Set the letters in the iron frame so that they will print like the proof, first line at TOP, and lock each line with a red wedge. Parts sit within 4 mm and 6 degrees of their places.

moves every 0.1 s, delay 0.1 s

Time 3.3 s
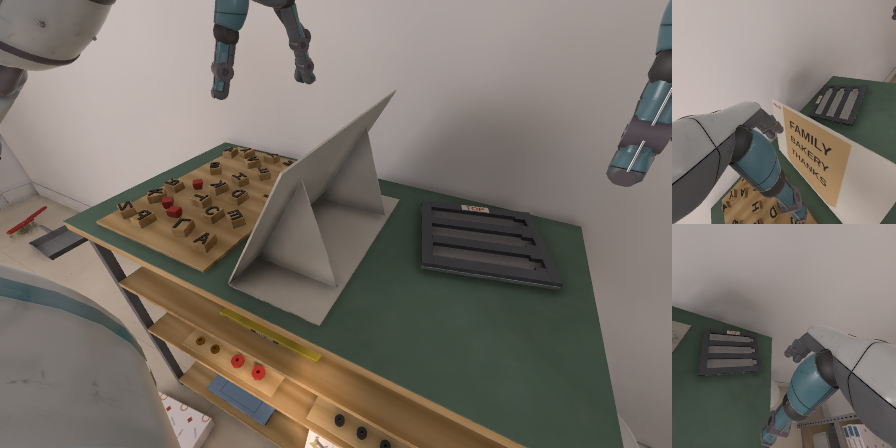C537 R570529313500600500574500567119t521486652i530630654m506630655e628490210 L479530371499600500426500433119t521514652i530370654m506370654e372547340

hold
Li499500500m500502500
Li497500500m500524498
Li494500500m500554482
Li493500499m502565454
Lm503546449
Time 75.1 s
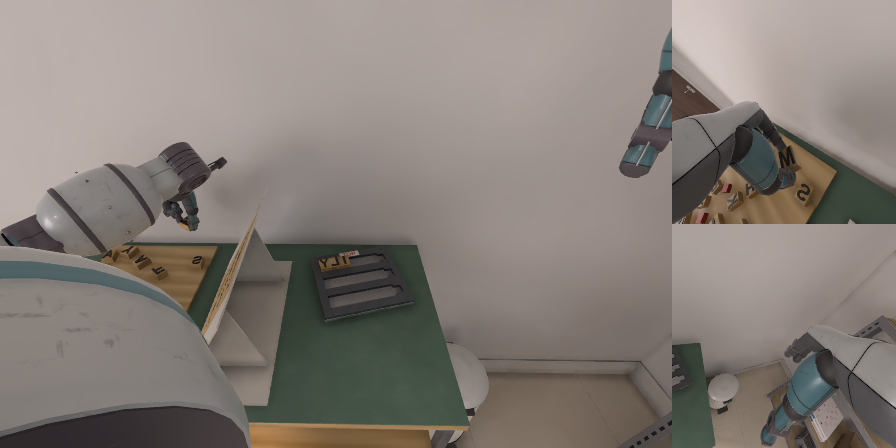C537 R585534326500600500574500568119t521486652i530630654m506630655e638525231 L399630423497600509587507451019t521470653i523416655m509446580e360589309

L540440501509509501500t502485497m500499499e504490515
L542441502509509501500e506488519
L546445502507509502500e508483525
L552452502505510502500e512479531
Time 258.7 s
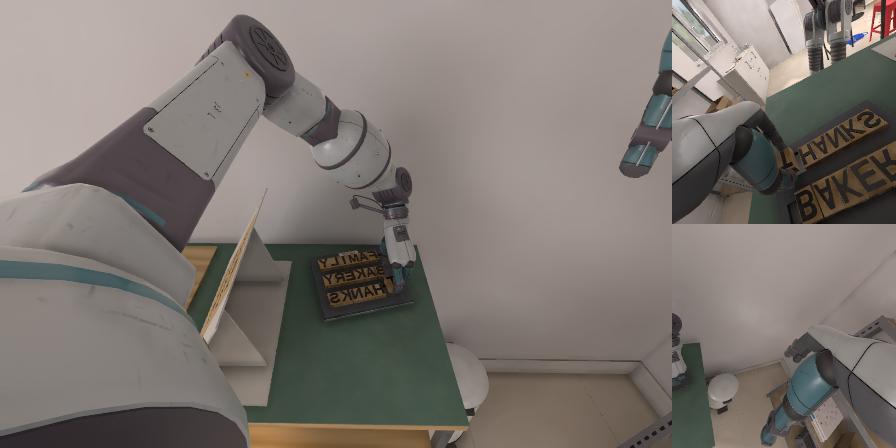C537 R585534326500600500574500567119t521486652i530630654m506630655e637526231 L541659390500600497475503597021t521471653i523416655m509445579e469529377

hold
hold
hold
L498502499500499501500
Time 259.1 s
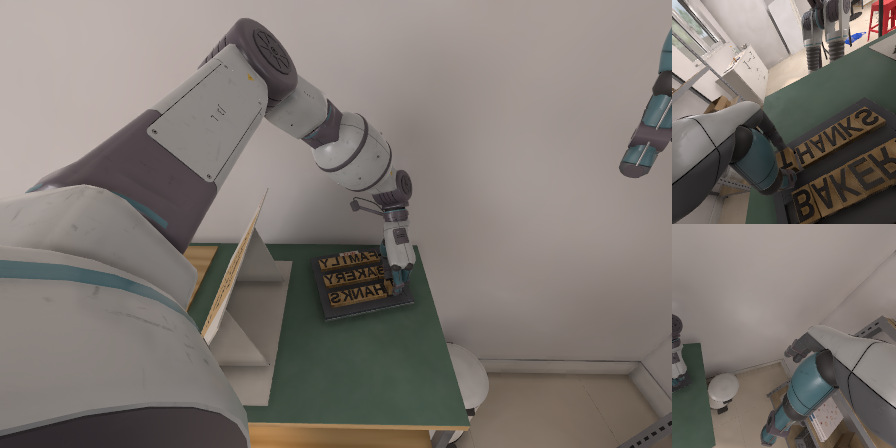C537 R585534326500600500574500568119t521486652i530630654m506630655e638526231 L541660390500600498476502597021t521471653i523416655m509445579e470530377

L496504499499498502500t501493499i501507498
L496505499t500498500i500502500
L498504499t500501500i500499500
L499502499
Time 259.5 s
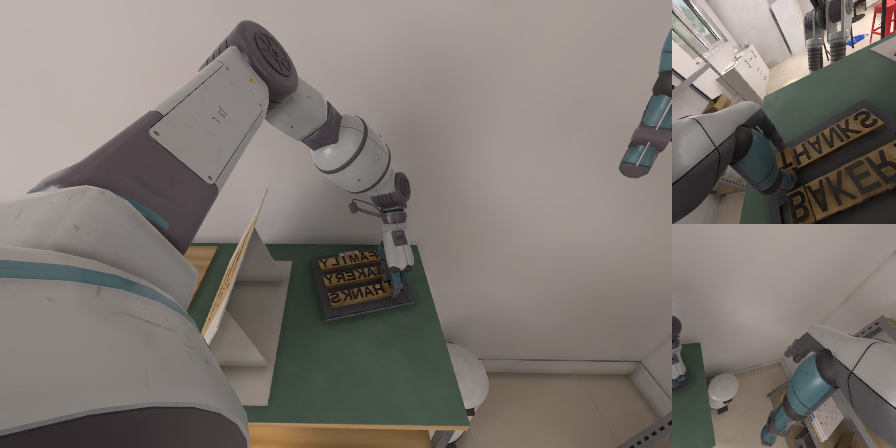C537 R585534326500600500574500568119t521486652i530630654m506630655e638526231 L539661390498600497474503596022t521472653i522415655m509445579e471530377

L499502500t500501500
L499501500i500499500
Lt500503500i499497500
Lt500506500i499493500m500501504
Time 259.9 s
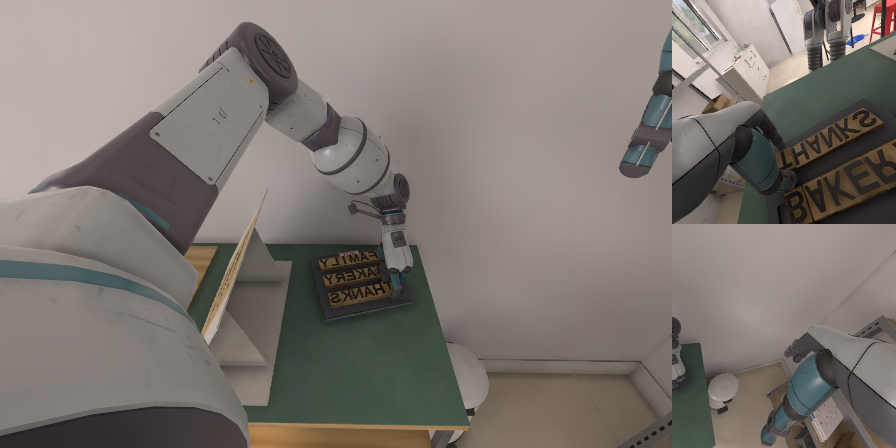C537 R585534326500600500574500568119t521486652i530630654m506630655e638526231 L539662390498600497474503596024t521474653i522414655m509445579e470531377

Lt500504500m500502508
Lt500501500i500497500m500502509
L500495500t500498500m500500508
L500487500500499500500m499499506
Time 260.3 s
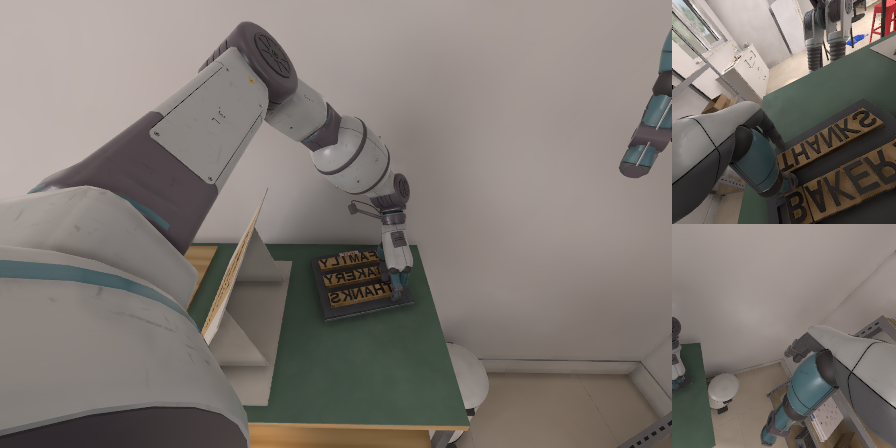C537 R585534326500600500574500568119t521486652i530630654m506630655e638526231 L539662390498600497474503596030t521477653i522408655m509447587e470531377

L495473498501494500500
L484459493500486500500m500499502e455470496
L475452490501481500500t500497500i500506500e436467493
Re500499500 L471456488501480500500t500495500i500507500m500500501e432472490
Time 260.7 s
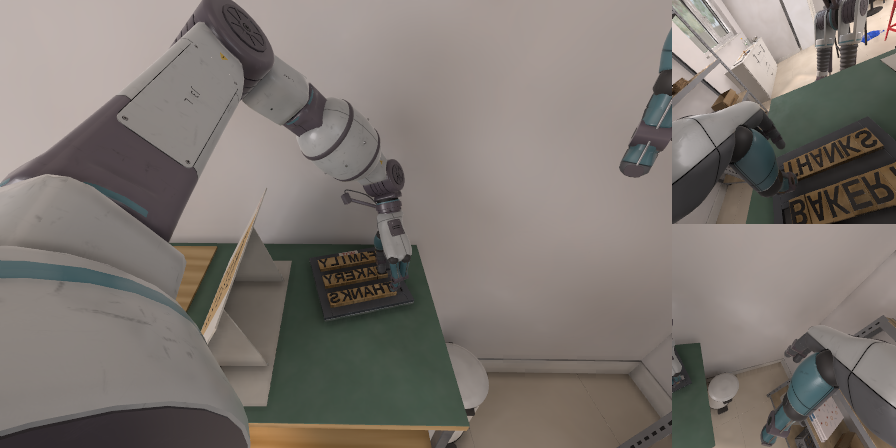C537 R585534326500600500574500567119t521486652i530630654m506630655e637525231 L535650388498600497462502593029t521476653i522408655m509446592e461523376

L472461488501481500500i500507500
L473467488501482500500t500496500
L478469490501484500500t500500499i500503499
L479472490501485500500t500496499i501505498m500500499e452485482
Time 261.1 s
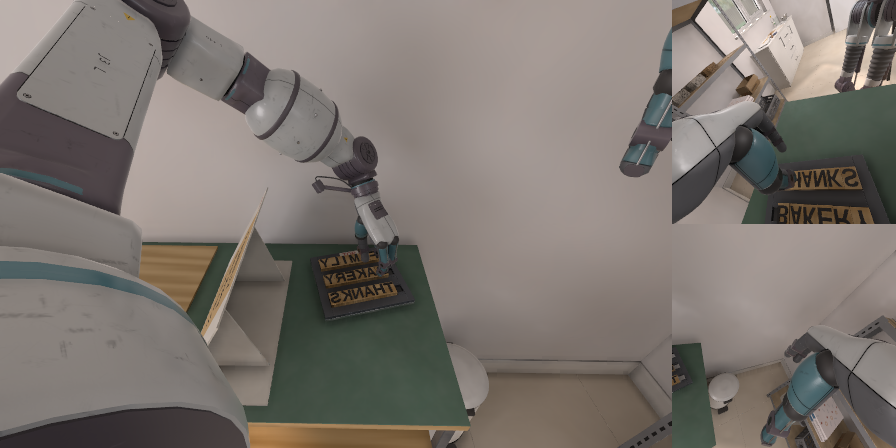C537 R585534326500600500574500568119t521486652i530630654m506630655e638525231 L524634383499600500439499579020t521471653i522415655m508446593e436511370

L479474491502486500500t500498500i500500499m500500501e449495482
L479474491502486500500i500498501e446500480
L481475491502487500500m500500501e457495480
L482477491502487500500
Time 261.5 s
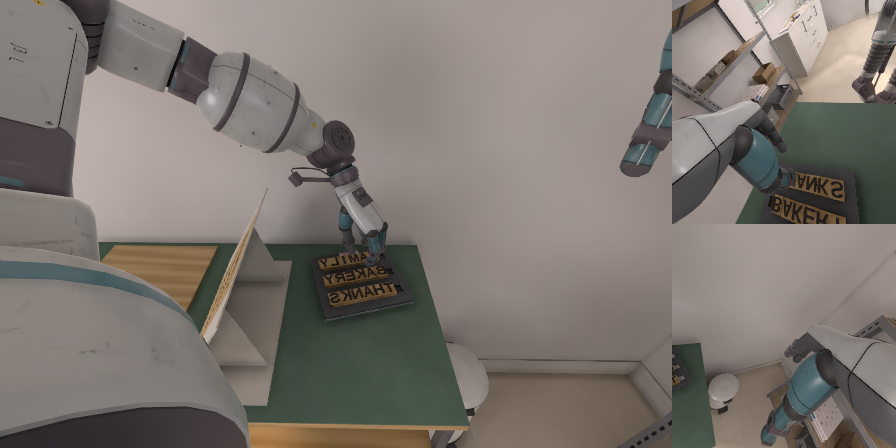C537 R585534326500600500574500568119t521486652i530630654m506630655e638525231 L516623380499600503425498566017t521469653i523416655m508446593e416508363

L483477492502488500500
L483477492502488500500
L482476491503487500500
L479473491503486499500
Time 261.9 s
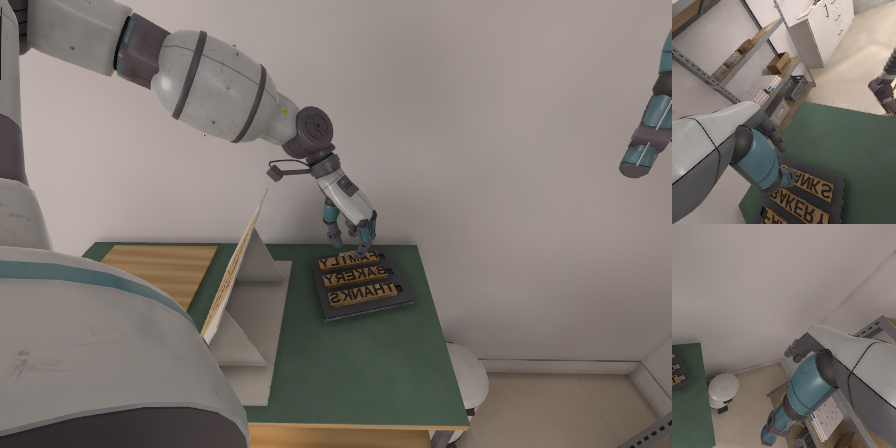C537 R585534326500600500574500568119t521486652i530630654m506630655e638525231 L509614377499600506414496551018t521469653i523415655m508446593e403501353

L477471490503485499500
L476470490503484499500
L473466489503482499500
L468462487503479498500
